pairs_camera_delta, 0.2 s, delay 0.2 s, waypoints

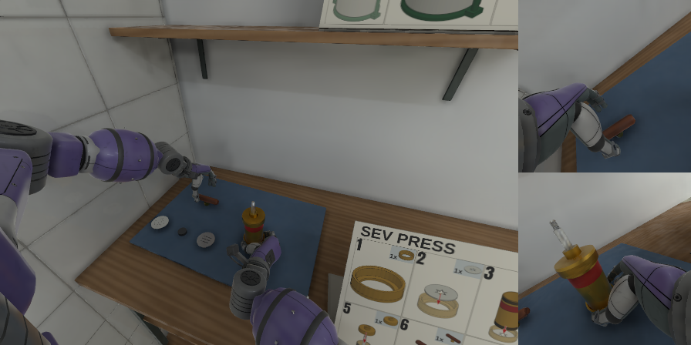R -12 202 646, -39 2 92, 88 -29 38, 39, tips 15 11 124, 15 84 125, 7 45 62, -10 43 55. L -194 64 754, 0 81 59, -40 54 -74, 74, tips 15 -2 124, 24 -92 125, 7 -91 126, -10 -40 66. Base. Camera 573, 0 -80 -59

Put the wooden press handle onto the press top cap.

R: position x=-1 y=+1 z=+0 rotation rx=+0.1 ry=-0.3 rz=-0.5 grip=-14 thumb thumb_x=+1 thumb_y=+26 thumb_z=-4 index index_x=+2 index_y=-26 index_z=-4 middle middle_x=+0 middle_y=-1 middle_z=+1 ring ring_x=+0 ring_y=+0 ring_z=+0 | L: position x=+1 y=+1 z=+1 rotation rx=+0.1 ry=+0.5 rz=+0.5 grip=+1 thumb thumb_x=+0 thumb_y=+0 thumb_z=+0 index index_x=+0 index_y=+0 index_z=+0 ring ring_x=+0 ring_y=+0 ring_z=+0 | base forward=+0 left=+0 turn_left=+0.0
